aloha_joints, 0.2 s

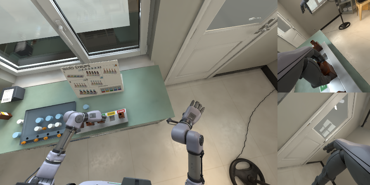R joints -26 7 135 139 58 -140, 390 -304 244, 37 -38 -85, 75 -42 52, 96, tips 15 -12 123, 26 105 124, 5 106 125, -16 106 122, -40 102 103. L joints -22 31 109 63 -70 -70, 281 310 78, -1 0 -100, -32 95 1, 36, tips 15 -21 124, 23 -72 125, 5 -72 125, -12 -43 55, -28 -40 51. Torso joints 609. Base. Camera 216 6 916, 36 4 -93, 10 -99 0
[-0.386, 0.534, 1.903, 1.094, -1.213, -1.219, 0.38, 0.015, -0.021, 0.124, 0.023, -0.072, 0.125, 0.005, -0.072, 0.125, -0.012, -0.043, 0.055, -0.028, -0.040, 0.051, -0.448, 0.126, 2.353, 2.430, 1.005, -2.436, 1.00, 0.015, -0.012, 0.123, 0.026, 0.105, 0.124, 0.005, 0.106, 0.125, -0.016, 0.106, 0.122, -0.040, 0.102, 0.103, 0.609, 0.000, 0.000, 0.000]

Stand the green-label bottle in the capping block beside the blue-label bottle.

[-0.387, 0.534, 1.903, 1.093, -1.213, -1.220, 0.39, 0.015, -0.020, 0.124, 0.023, -0.073, 0.125, 0.005, -0.073, 0.125, -0.012, -0.042, 0.055, -0.027, -0.039, 0.052, -0.448, 0.126, 2.353, 2.431, 1.006, -2.436, 1.00, 0.015, -0.012, 0.123, 0.026, 0.105, 0.124, 0.005, 0.106, 0.125, -0.016, 0.106, 0.122, -0.040, 0.102, 0.103, 0.608, 0.000, 0.000, 0.000]
